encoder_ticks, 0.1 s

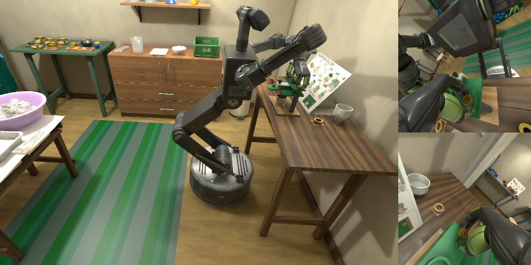R joints 134 10 -113 109 116 -102 160, 373 -83 983, 1 0 -100, 24 -97 0, 25, tips 16 26 124, 25 66 125, 5 66 125, -10 43 56, -22 41 51. L joints 99 34 -82 93 136 -96 -77, 374 86 985, 0 -2 -100, 82 58 -1, 24, tips 19 -27 124, 23 -69 126, 6 -62 125, -10 -43 56, -22 -42 51. Torso joints 308. Base. Camera -157 -1244 1476, -2 80 -60, 100 5 3
3569,2161,766,3286,3364,885,3863,25,16,26,124,25,66,125,5,66,125,-10,43,56,-22,41,51,3177,2429,1117,3110,3596,961,1167,24,19,-27,124,23,-69,126,6,-62,125,-10,-43,56,-22,-42,51,308,0,0,2048

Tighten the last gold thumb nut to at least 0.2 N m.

3579,2189,783,3349,3293,919,3761,38,14,19,124,25,72,125,6,72,125,-10,40,60,-22,40,55,3198,2483,1097,3165,3579,1058,1290,40,16,-20,124,23,-74,125,7,-75,124,-10,-42,60,-21,-40,55,308,0,0,2048
